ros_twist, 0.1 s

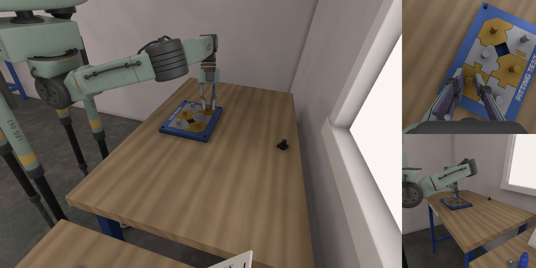R 541 388 49, 22 -30 -93, -79 -61 1, 24. Base. Camera 892 -337 461, -38 73 -57, 87 49 5

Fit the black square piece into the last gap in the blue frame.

twist: {linear: {x: 0.000, y: 0.000, z: 0.091}, angular: {x: 0.00, y: 0.00, z: 0.00}}
gripper: {position: 0.024}
cmd_vel: {linear: {x: 0.000, y: 0.000}, angular: {z: 0.00}}
